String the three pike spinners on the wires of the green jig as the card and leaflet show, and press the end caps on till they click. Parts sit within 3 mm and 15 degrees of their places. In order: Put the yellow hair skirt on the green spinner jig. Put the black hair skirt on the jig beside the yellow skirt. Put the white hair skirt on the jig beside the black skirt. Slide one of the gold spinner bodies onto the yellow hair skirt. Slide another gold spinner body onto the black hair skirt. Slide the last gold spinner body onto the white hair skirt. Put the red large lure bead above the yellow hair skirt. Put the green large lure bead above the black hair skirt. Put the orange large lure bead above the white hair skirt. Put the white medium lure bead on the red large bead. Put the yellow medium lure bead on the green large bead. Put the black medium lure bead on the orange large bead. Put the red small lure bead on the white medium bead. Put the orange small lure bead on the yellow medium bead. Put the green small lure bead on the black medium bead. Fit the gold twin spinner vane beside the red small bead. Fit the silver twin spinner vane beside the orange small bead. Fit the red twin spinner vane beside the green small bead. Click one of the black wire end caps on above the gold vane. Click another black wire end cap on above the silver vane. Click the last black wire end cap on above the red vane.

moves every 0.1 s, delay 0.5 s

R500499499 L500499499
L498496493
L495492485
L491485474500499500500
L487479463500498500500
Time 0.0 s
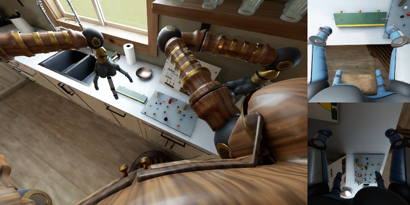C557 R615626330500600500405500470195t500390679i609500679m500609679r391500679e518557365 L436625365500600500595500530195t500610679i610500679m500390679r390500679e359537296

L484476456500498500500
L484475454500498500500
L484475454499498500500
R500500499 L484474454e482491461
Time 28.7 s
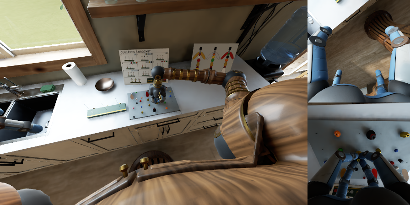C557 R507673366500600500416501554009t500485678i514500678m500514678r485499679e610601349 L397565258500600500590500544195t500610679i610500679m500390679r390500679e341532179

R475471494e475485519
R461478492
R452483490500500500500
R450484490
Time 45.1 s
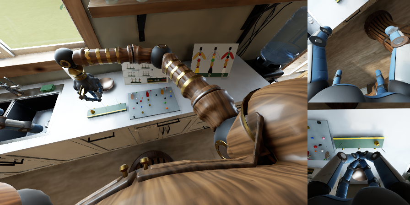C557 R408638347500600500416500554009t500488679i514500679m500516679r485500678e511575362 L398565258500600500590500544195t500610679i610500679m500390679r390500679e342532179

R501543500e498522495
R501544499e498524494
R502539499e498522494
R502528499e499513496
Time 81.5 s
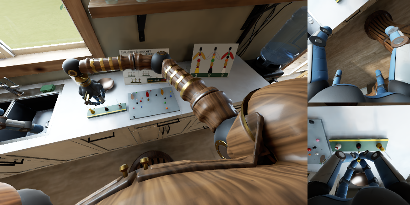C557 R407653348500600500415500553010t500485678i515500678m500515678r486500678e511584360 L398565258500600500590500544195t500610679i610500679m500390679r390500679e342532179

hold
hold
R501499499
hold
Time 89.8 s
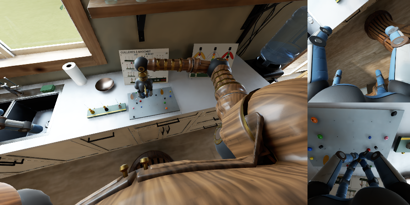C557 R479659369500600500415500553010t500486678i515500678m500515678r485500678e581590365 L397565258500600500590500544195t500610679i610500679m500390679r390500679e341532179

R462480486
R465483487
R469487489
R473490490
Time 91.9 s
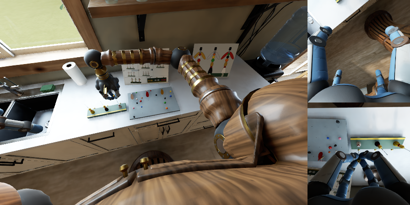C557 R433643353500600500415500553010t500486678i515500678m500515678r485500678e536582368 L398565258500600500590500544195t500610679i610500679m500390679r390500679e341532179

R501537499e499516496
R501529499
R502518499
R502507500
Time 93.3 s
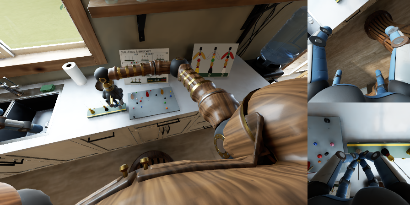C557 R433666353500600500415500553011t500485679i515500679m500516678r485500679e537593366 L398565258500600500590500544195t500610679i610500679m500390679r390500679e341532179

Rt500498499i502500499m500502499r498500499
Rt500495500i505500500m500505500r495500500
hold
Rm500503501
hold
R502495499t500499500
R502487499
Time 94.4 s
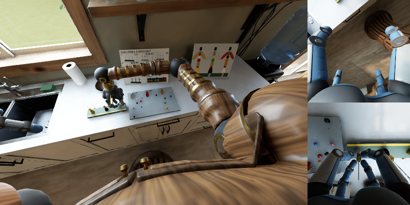C557 R433666353500600500415500553024t500478679i522500679m500522679r478500679e537593366 L398565258500600500590500544195t500610679i610500679m500390679r390500679e341532179

R515469504499499500500
R527490509500497499500e522495504
R530505510500496499500e525500503
R523508508
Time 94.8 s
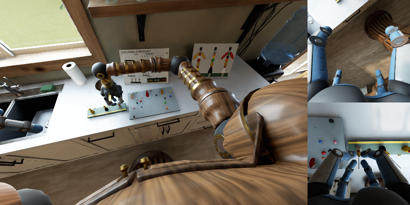C557 R433655353500600500415500553025t500478679i522500679m500522679r478500679e537586367 L398565258500600500590500544195t500610679i610500679m500390679r390500679e341532179

R513505504499499500500
R505502500500499500500
R502500499
hold
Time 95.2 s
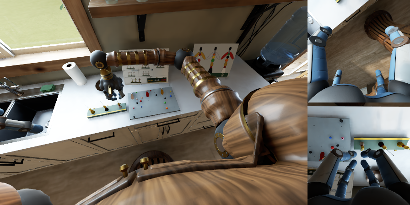C557 R441645357500600501414500551025t500478679i522500679m500522679r478500679e546583369 L398565258500600500590500544195t500610679i610500679m500390679r390500679e342532179

hold
hold
hold
R502499500
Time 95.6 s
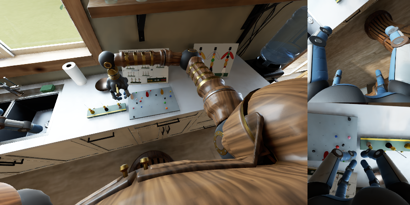C557 R445647358500600500413500549025t500478679i522500679m500522679r478500679e549584369 L398565258500600500590500544195t500610679i610500679m500390679r390500679e341532179

hold
hold
hold
Rt500496502i507500503m500505502r493500503
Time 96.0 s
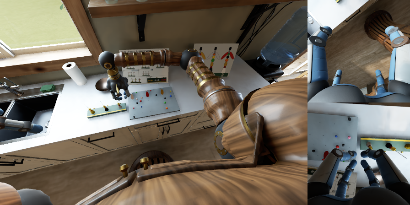C557 R445647358500600500413500549025t500478679i522500679m500522679r478500679e549584369 L398565258500600500590500544195t500610679i610500679m500390679r390500679e341532179

Rt500475508i538500509m500526507r462500509
Rt500452509i577500504m500557507r423500504
Rt500432502i603500485m500568502r397500485
Rt500445496i583500476m500564493r417500476
Rt500459491r452500477
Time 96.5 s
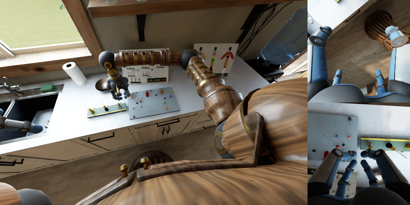C557 R445647358500600500413500549026t500477679i523500679m500523679r477500679e549584369 L398565258500600500590500544195t500610679i610500679m500390679r390500679e341532179

Rt500478493i518500487r482500487
Ri510500492r490500492
Rm500503499r491500493
Rt500499500r493500494
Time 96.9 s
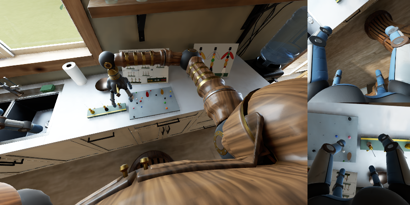C557 R445647358500600500413500549159t500410685i622500675m500589685r378500675e549584369 L398565258500600500590500544195t500610679i610500679m500390679r390500679e341532179

Rt500502500i505500496r495500496
R506501501500498500500t500511500i509500492m500494500r494500494
R514504504500495500500t500513500i509500492m500488500
R522506507500492500500t500512500m500488500r497500497
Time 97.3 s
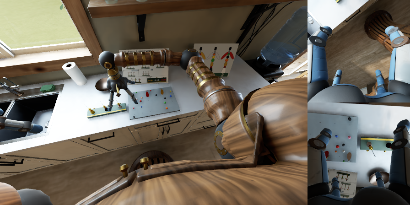C557 R445647358500600500413500549195t500389679i636500666m500609679r363500666e549584369 L398565258500600500590500544195t500610679i610500679m500390679r390500679e341532179

R527507509500489500500t500508500m500489500
R528508509500488500500t500506500m500488500e526501499
R528509509500489500500t500504500m500488500e525499499
R527509509500489500500t500505500m500488500
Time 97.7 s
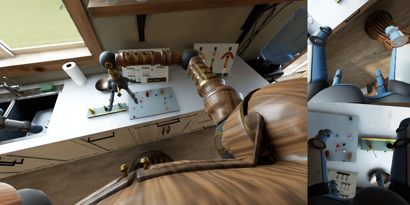C557 R448648359500600500411500546186t500398679i640500663m500603679r358500661e552584369 L398565258500600500590500544195t500610679i610500679m500390679r390500679e342532179

R526511509500488500500t500507500m500488500
R525513509500488500500t500508500m500488500
R523517508500489500500t500508500m500488500
R518519505500491500500t500508500m500488500
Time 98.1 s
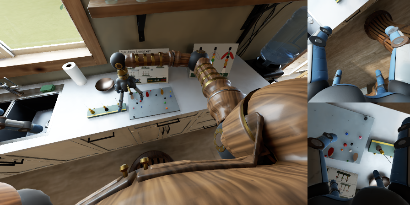C557 R459652363500600500404500529162t500407679i641500662m500588679r358500661e564585369 L398565258500600500590500544195t500610679i610500679m500390679r390500679e341532179

R512518503500493499500t500508500m500488500
R506515501500496499500t500508500m500488500e502502499
R502510500t500509500m500488500e500503499
R502505500t500508500m500488500e500503499
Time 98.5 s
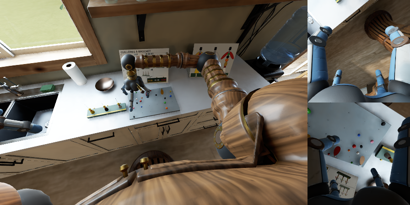C557 R470658368500600500401500511139t500416679i641500662m500574679r358500661e575588367 L398565258500600500590500544195t500610679i610500679m500390679r390500679e341532179

R502502499t500511500m500488500e500501500
Rt500512500m500488499
Rt500512500m500488494
Rt500512500m500488490
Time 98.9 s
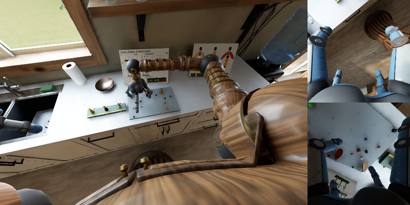C557 R473665369500600500400500504115t500426679i641500662m500561679r358500661e577590366 L397565258500600500590500544195t500610679i610500679m500390679r390500679e341532179

R501499500t500513500m500489488
Rt500513497m500488489
Rt500513491m500489493
Rt500512488m500490497
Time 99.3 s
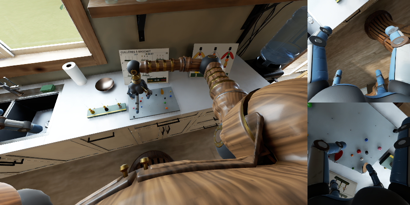C557 R473666369500600500400500504082t500442679i641500662m500544676r358500661e577590366 L397565258500600500590500544195t500610679i610500679m500390679r390500679e341532179

Rt500512487
Rt500512492m500495500
R501499499m500496500
Rt500506499
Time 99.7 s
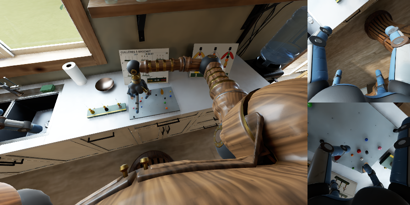C557 R473666369501600500400501504055t500456676i641500662m500531664r358500661e577590366 L397565258500600500590500544195t500610679i610500679m500390679r390500679e341532179

Rt500504500
R501500499t500504500
Rt500504500
R501501499t500503498i504500496m500497498r497500497
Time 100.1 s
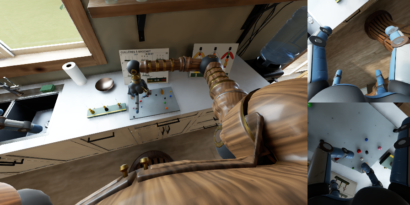C557 R473666369501600500400501504033t500471663i641500662m500524663r358500661e577590366 L397565258500600500590500544195t500610679i610500679m500390679r390500679e341532179

R501506499t500502500i505500496m500500499r495500496
R501514499
R501523499m500501501r496500496
R501529499i504500496r499500499
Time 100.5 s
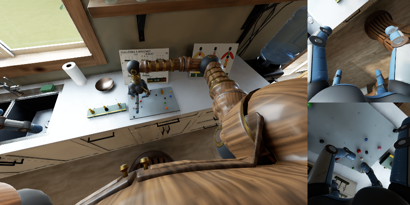C557 R473666369501600500400501504026t500477663i641500662m500522663r358500661e577590366 L397565258500600500590500544195t500610679i610500679m500390679r390500679e341532179

R502526500
R502520499e500509497
R501515499i504500496e499506498
R501511499i503500497e498504499
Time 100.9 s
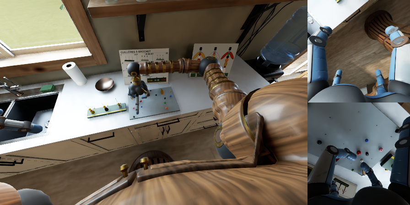C557 R473672369501600500400501504024t500478663i644500660m500522662r354500657e576594365 L397565258500600500590500544195t500610679i610500679m500390679r390500679e341532179

R501506499
Rt500499500
hold
Ri503500497
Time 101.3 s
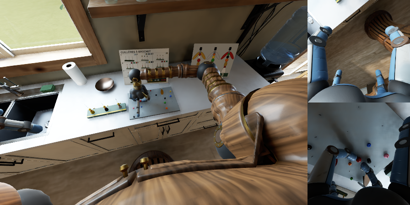C557 R473682369501600500400501504025t500478663i643500660m500522663r354500657e576599363 L397565258500600500590500544195t500610679i610500679m500390679r390500679e341532179

Rt500499501m500501501
hold
Ri503500497
Rm499502502
Rt500501501i505500495m500499501
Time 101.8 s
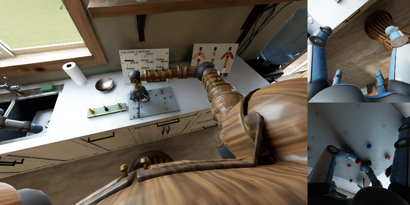C557 R473683369500600500400500504024t500478662i641500662m500521662r354500657e576599364 L397565258500600500590500544195t500610679i610500679m500390679r390500679e341532179

Rt500504501m500496501
hold
Rt500504501m500496501
Rt500504501m500496501
Rt500499500m500501500
Rt500501499i504500496m500498498r502500502
Rt500502497i500500499m500495496r507500506
Ri496500504
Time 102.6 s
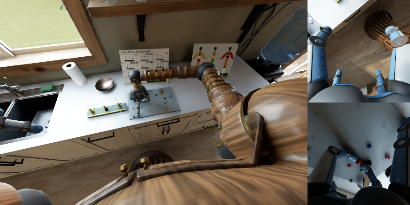C557 R473683369500600500400500504016t500482662i641500662m500518662r354500657e576599364 L397565258500600500590500544195t500610679i610500679m500390679r390500679e341532179

R501497499i493500505r508500506
R501493499t500502499i492500506m500496498r508500506
R501491499i492500506r508500506
R502490499i492500505r508500505
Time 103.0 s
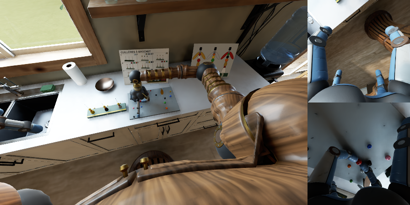C557 R473684369501600500400501504014t500483662i640500663m500517661r356500659e576599364 L397565258500600500590500544195t500610679i610500679m500390679r390500679e341532179

R502486500r508500505
R500480499t500503499i497500502r508500505
R495471497500502500500i495500503r508500505
R487465495500504500500i495500503r508500504e487484507
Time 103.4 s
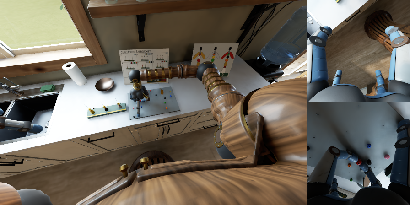C557 R473681368500600500400500504013t500483662i633500668m500516661r366500667e576598364 L397565258500600500590500544195t500610679i610500679m500390679r390500679e341532179

R475466492500507500500t500503498i497500501e474484509
R465470489500510500500i498500501r504500502e464489508
R460473487500511500500i498500501r504500502e458492506
R459473487500512500500i496500502e456489505
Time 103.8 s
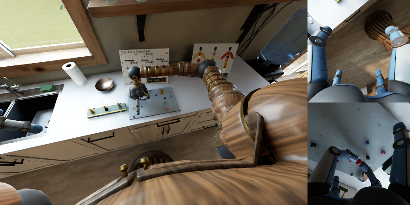C557 R472673368500600500400500506013t500483662i627500672m500516661r375500673e575595365 L397565258500600500590500544195t500610679i610500679m500390679r390500679e341532179

R459474487500512500500e456489503
R459475486500511501500e454491500
R458477485500511501500e454490498
R457479485500511500500i498500501r501500500e454489496
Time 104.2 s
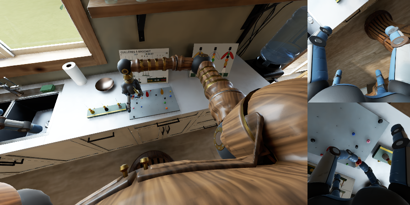C557 R457659364500600500402500519013t500483662i623500674m500516661r382500676e561589368 L397565258500600500590500544195t500610679i610500679m500390679r390500679e341532179

R455482485500511500500e452491493
R454486485501512501500e451492490
R453489485501512501500e451493487
R453491485501511501500e453492485
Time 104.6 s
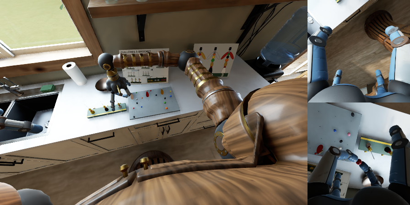C557 R438648358501600500407501537013t500483662i619500676m500516661r384500677e541584369 L398565258500600500590500544195t500610679i610500679m500390679r390500679e341532179

R454495485500511501500
R455497485500511501500
R459500486501510501500
R463502488501509502500e465496480
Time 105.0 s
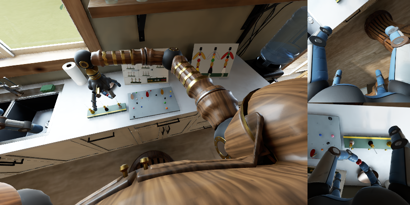C557 R417642352501600500416501554013t500483662i618500677m500516661r385500677e520580364 L398565258500600500590500544195t500610679i610500679m500390679r390500679e342532179

R469504490501508502500
R474505492501506501500
R481508494501504501500
R487510496
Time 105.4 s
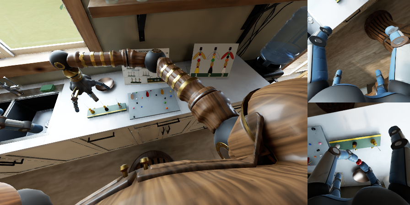C557 R397640345502600499426502567013t500483662i618500677m500516661r385500677e500578356 L398565258500600500590500544195t500610679i610500679m500390679r390500679e342531179

R495510498501501501500
R500507499
R502504499
R502501499
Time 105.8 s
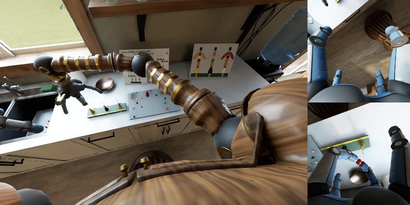C557 R384643342501600499433501574013t500483662i618500677m500516661r385500677e488577348 L398565258500600500590500544195t500610679i610500679m500390679r390500679e342531180

R501499499500500501500
hold
R502500500
R502504500
